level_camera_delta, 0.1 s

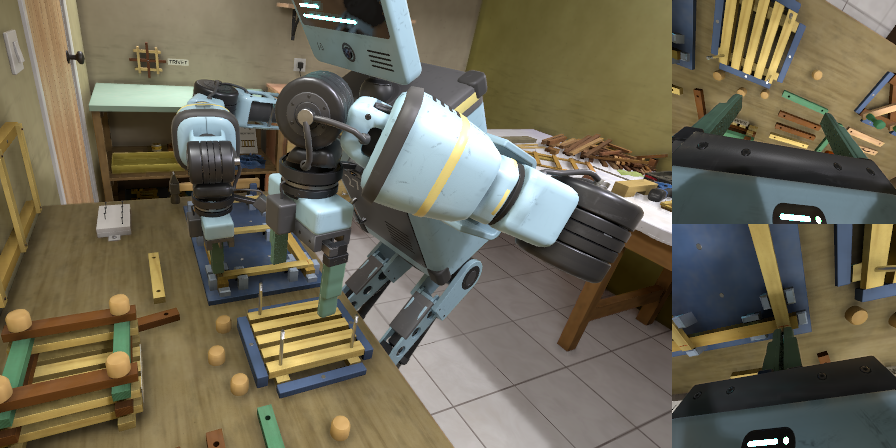R -176 443 654, 2 100 6, 41 5 -91, 2. L -11 295 424, 0 100 0, 56 0 -83, 110. Base. Camera 505, 5 45 89, 99 -11 0

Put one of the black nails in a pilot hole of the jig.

R500508500500500500498 L500500500 B500500500
